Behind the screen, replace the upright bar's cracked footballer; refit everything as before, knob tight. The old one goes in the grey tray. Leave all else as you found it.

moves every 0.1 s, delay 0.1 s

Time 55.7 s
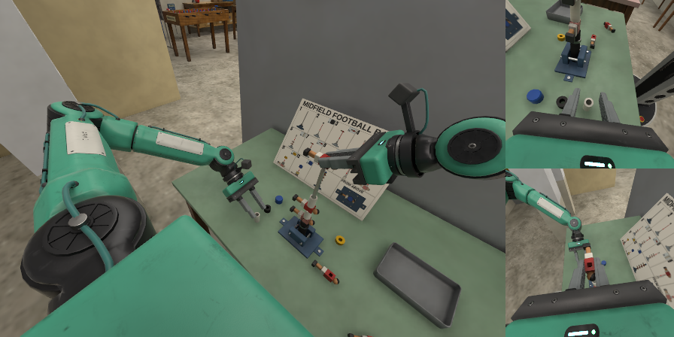C544 R538568327444559559573500569017e616495225 L506636339558559444431500428038e393563349

R502500474 L527455497
R503514464 L530456496500500500500
R502524459 L531458495e520489514
R502531459 L530462492e523488515
R501539466 L531474485e525489516
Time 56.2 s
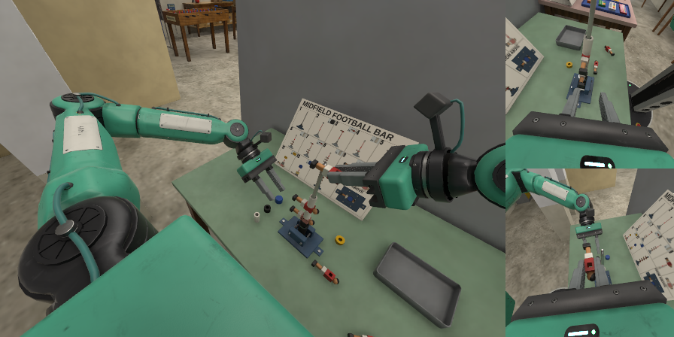C544 R539573310444558559573500569017e618492214 L522610338558559444430500428038e401558355

R501545474 L532486478
R501548480 L531495475
R501550484 L527501475
R501551485 L520502479
R501551485 L512501486
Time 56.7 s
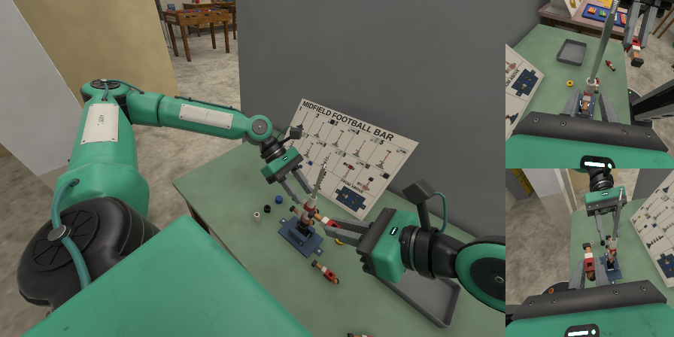C544 R540598299444558559573500569017e620500227 L538605326558559444430500428038e415555363

R500551485 L506500492
R501551486 L502500496500500499478
R501551486
R501551486e517555520
R501550486e525566507
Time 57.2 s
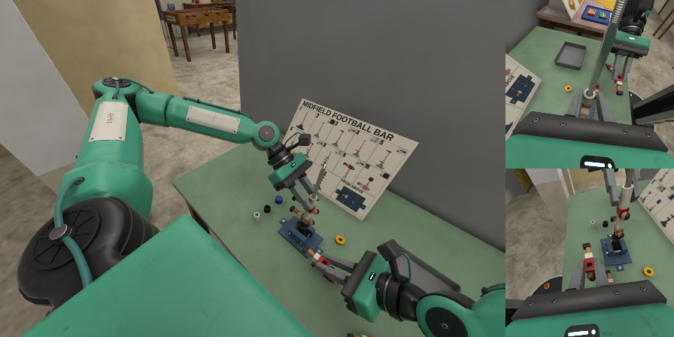C544 R540623292444559559573500569017e623516241 L540605324559558444431500428019e417555363

R501549487e526569498
R501542492e519557496 L500499498500500501496
R500533496e510542498
R500521498 L500499498500500500500
R500512499
